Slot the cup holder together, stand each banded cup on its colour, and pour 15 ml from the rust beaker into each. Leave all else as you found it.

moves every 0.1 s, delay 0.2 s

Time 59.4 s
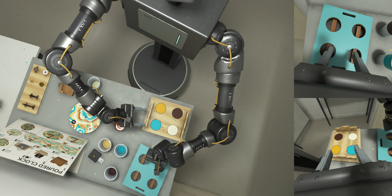C582 R498795262582557497496500400064e413718312 L507822199479587455410500543058e583760246

L499516500
L499513501
L500511501
hold
hold
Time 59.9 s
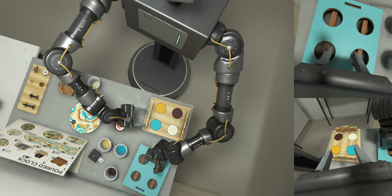C582 R498795262582557497496500400064e413718312 L507832198479586454409500542058e582764248

hold
L500500500500500500460
L500500500500500500460
L500499500500500500460
L500499500500500500490
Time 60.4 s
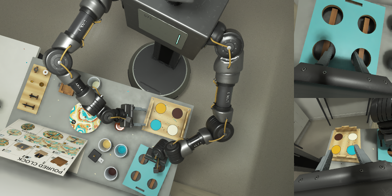C582 R498795262582557497496500400064e413718312 L507834198479586454409500542050e582764248

L500497500500500500490
L500493500500500500490
L500489500
L500488501
L500491501
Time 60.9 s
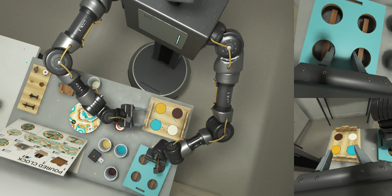C582 R498795262582557497496500400064e413718312 L507832198479587455409500542047e582764248

L500495500
hold
hold
hold
L501482503500502500500
L504467508500505500500
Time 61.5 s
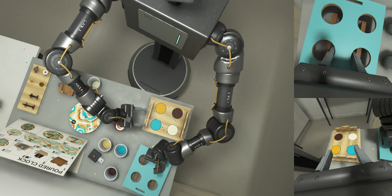C582 R498795262582557497496500400064e413718312 L507829198479587455409500542047e582762247

L509466515500511500500
L513477523500516500500
L515483527500519500500
L516488528500520500500
L516491528500520500500
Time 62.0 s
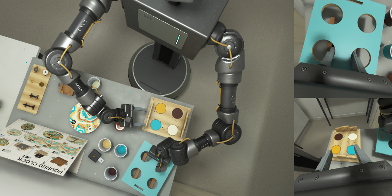C582 R498795262582557497496500400064e413718312 L510817204473587458416500555047e590758245

L515493528500519500500
L515495528500519500500
L515498529501520499500
L515500529501520500500
L515501528500519500500
